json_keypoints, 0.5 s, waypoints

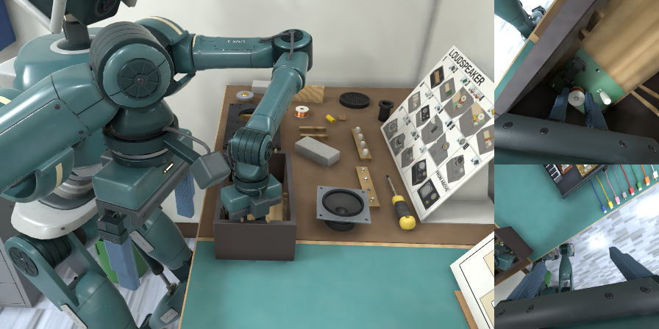R 382 -313 309, 0 0 -100, 0 -100 0, 110. L 371 -1 39, 0 0 -100, 64 77 0, 27. Base. Camera 606 -600 656, -31 76 -57, 93 38 0
{"right": {"points": [381.8, -313.1, 428.9, 381.7, -247.7, 309.1, 381.7, -377.7, 308.6]}, "left": {"points": [370.6, -0.2, 158.7, 386.1, 17.4, 38.7, 356.3, -18.7, 38.7]}, "base": [0.0, 0.0, 0.000]}

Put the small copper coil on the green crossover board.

{"right": {"points": [381.8, -313.2, 429.0, 381.6, -247.8, 309.3, 381.6, -377.8, 308.8]}, "left": {"points": [370.5, -0.2, 158.8, 390.8, 23.2, 38.8, 351.4, -24.5, 38.7]}, "base": [-0.1, 0.0, 0.000]}
